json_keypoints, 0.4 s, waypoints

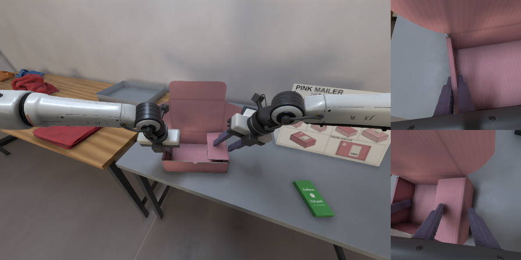R 506 -109 863, 36 38 -85, -4 -91 -42, 56. L 516 115 809, 35 -1 -94, -4 -100 0, 9. Base. Head 0 40. Camera 154 0 1237, 77 0 -64, 0 -100 0
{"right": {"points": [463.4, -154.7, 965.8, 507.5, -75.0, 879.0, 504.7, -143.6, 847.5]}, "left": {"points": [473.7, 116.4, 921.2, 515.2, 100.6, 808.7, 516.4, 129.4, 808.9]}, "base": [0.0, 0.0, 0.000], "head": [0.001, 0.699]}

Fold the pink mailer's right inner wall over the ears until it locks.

{"right": {"points": [464.0, -123.5, 943.6, 507.3, -74.5, 837.5, 504.6, -141.2, 827.1]}, "left": {"points": [474.2, 115.7, 918.8, 514.9, 103.6, 806.1, 515.8, 123.6, 806.1]}}
